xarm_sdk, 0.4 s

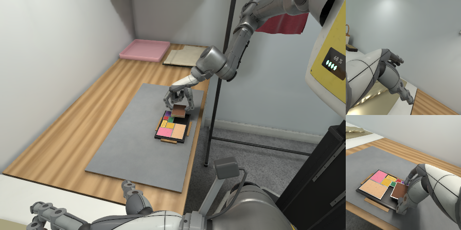R 405 -325 54, 9 32 -94, 95 -30 -1, 29, tips 14 19 123, 17 80 123, 7 49 68, -11 46 60. L 602 120 277, 58 -72 -39, -81 -48 -34, 104, tips 9 10 133, 25 -112 135, 7 -113 135, -11 -113 131. Base. Camera 496 270 555, -8 -75 -66, -99 12 -1
right.set_servo_cartesian([404.6, -325.5, 54.4, -179.6, -19.2, 72.2])
right.set_gripper_position(237)
right.move_thumb(14.5, 19.3, 123.2)
right.move_index(16.7, 80.4, 123.2)
right.move_middle(7.2, 48.5, 67.6)
right.move_ring(-10.9, 46.0, 60.3)
left.set_servo_cartesian([602.5, 120.2, 277.3, -138.8, -59.2, -96.5])
left.set_gripper_position(850)
left.move_thumb(8.8, 9.9, 133.1)
left.move_index(24.9, -112.5, 134.8)
left.move_middle(6.5, -112.5, 135.3)
left.move_ring(-11.4, -113.2, 131.3)
base.move(0.0, 0.0, 0.0)

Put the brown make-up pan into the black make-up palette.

right.set_servo_cartesian([397.3, -300.5, 47.4, -179.6, -19.3, 67.5])
right.set_gripper_position(112)
right.move_thumb(14.4, 26.2, 121.3)
right.move_index(17.5, 73.8, 121.5)
right.move_middle(7.2, 48.5, 67.5)
right.move_ring(-10.9, 45.6, 60.7)
left.set_servo_cartesian([602.8, 120.0, 277.1, -138.7, -59.2, -96.5])
base.move(0.0, 0.3, 0.0)
